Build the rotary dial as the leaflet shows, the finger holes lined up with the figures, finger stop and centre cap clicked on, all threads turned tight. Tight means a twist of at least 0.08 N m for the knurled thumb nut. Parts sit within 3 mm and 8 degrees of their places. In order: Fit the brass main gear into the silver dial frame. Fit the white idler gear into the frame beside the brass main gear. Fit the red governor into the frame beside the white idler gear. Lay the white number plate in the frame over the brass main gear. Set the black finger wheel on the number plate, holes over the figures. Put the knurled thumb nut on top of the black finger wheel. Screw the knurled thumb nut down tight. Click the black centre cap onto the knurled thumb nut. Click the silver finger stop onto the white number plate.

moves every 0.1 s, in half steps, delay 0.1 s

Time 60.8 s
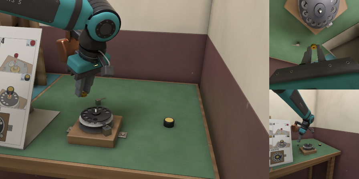C525 R462577412471593522441501420019

R550496404496432498500
R542506417497444497500
R529514442499460496500
R517518462499474498500
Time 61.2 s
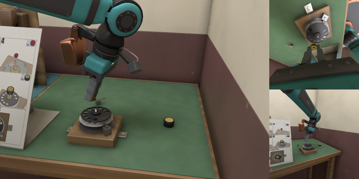C525 R470574398466594509475501403019

R508516480
hold
hold
hold
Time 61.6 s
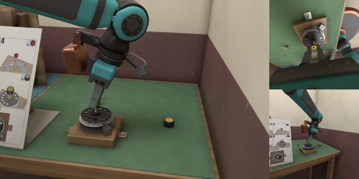C525 R472576393466594505486500401019

hold
R500506498
R500508498
R500512498
R500514498
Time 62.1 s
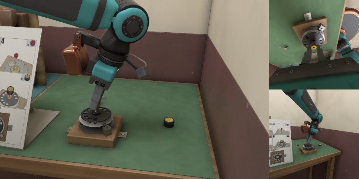C525 R472577393466594505486500401019

R498514500
R498512500
hold
hold
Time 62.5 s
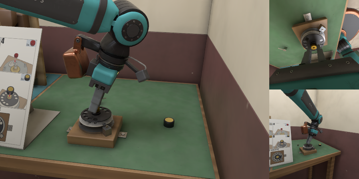C525 R472579393466594505486500401019

R500504500500500500510
R500504500500500500508
R500502498500498498500
R500500498499492494500
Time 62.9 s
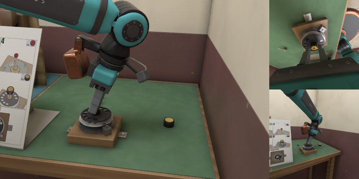C525 R473580393466594505486500401027

R499502496500482486500
R501502496501464474500
R504502496502446462500
R504502498503438456500
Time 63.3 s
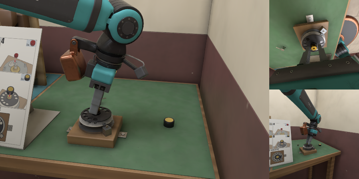C525 R473580393474597501498501400027

R506500500505440456500
R504500500506454464500
R502500500505468476500
R502500499504482486500
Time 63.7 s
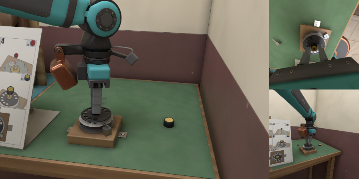C525 R474580393496600499528500404027

hold
hold
hold
hold
R498502499500500500483
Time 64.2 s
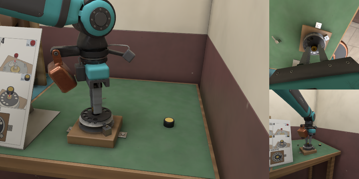C525 R474580393500600500534500406027

R498502499500504500500
R498502499500524500500
R498502499500554500500
R498502499500590500492
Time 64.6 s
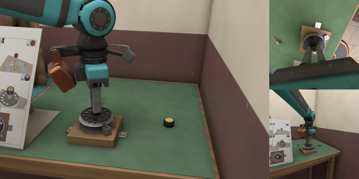C525 R474580393500600500528500404017

R498502500500620500500
R498502500500640500500
R498504500500648500500
R498504500500650500500
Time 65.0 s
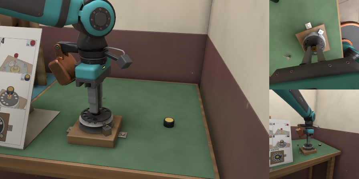C525 R474580393500600500466500406017

R500502500500652500500
R500502500502652499500
R500504500501652498500
R500502500501652498500
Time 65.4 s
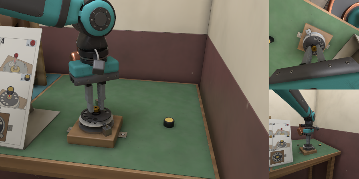C525 R474580392500600500408500462017

R500502500500652500500
R500502500500654500500
R500504500500652500500
R500504500500652500500
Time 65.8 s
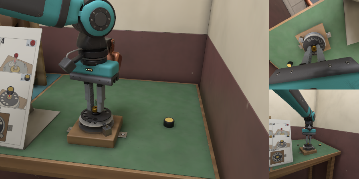C525 R474580392500600500409500542017

R500504500500652500500
R500504500500652500500
R500504500500654500500
R500504500500652500500
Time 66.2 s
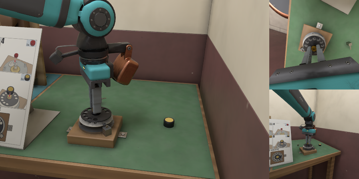C525 R474580393500600500470500595017

R500504500500652500500
R500504500500652500500
R500504500500652500500
R500504500500654500500
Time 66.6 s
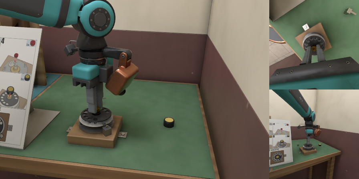C525 R474580393500600500550500586017

R502504499500654500500
R501504499500652500500
R501502498500652500500
R501504498500652500500
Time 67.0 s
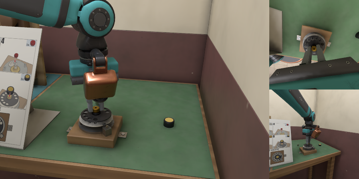C525 R474580393500600501598500521017

R500504498500650500500
R500504498500632500500
R499502498500606500500
R499502498500568500500
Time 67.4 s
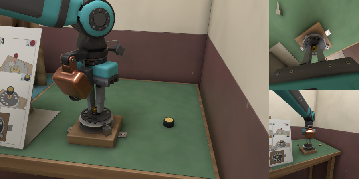C525 R474580393501600500584500446017

R499502498500536500500
hold
hold
hold
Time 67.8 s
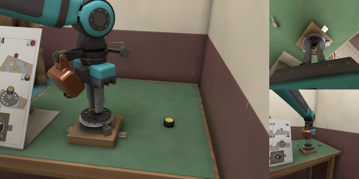C525 R474580393501600500570500429017

hold
R499502499499500501510
hold
hold
hold
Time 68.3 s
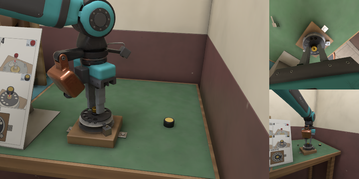C525 R474580393500600500570500428027

R500502500500486500500
R500502500500462500500
R499502499501428499500
R499502499501394499500
R499500498500368500500
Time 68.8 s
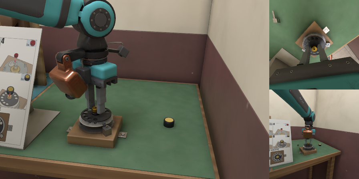C525 R474580393500600500581500441027

R499500498500354500500
R499500498500348500500
R500502498500348500500
R500502498500348500500
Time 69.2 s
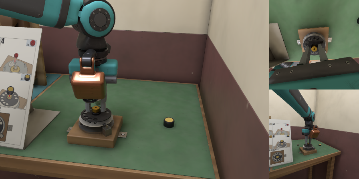C525 R474580393500600500599500511027

R500502500500348500500
R500500500500346500500
R499500499501346499500
R499500498502346499500
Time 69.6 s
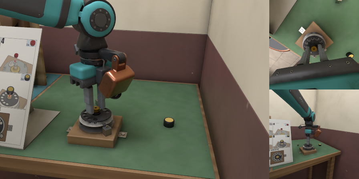C525 R474580393500600500558500581027

R499502498502348499500
R500502498500348500500
R500502498500348500500
R500500498500346500500
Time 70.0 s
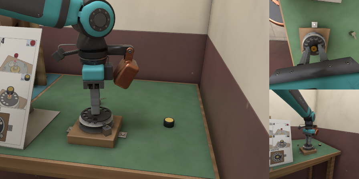C525 R474580393500600500478500598027

R500500500500346500500
R500500500500348500500
R499502498500348500500
R499502498500348500500
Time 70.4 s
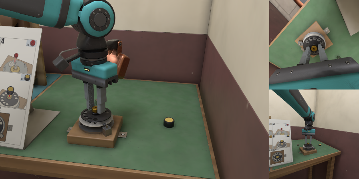C525 R474580393500600500413500549027

R499502498501346502500
R500500498500346502500
R500500498500346500500
R500500500500348500500
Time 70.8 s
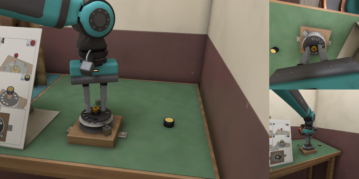C525 R474580393500600500405500468027

R498502499500348500500
R500502500500358500500
R499502498500378500500
R499500498500412500483
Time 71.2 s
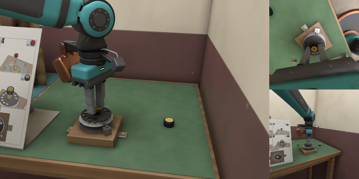C525 R474580393500600500460500408027

R500500498500448500500
hold
hold
R500500500500512500500
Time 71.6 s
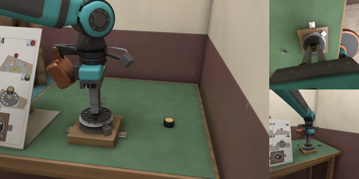C525 R474580393500600500498500400017

R500500500500538500492
R500500500500574500500
R500500500500608500500
R500500500500632500500
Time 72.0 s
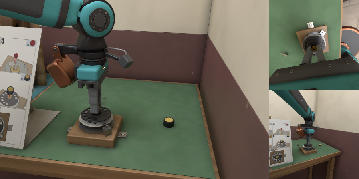C525 R474580393500600500482500402017

R500500500500646500500
R500500500500650500500
R500500500500652500500
R500500500500652500500
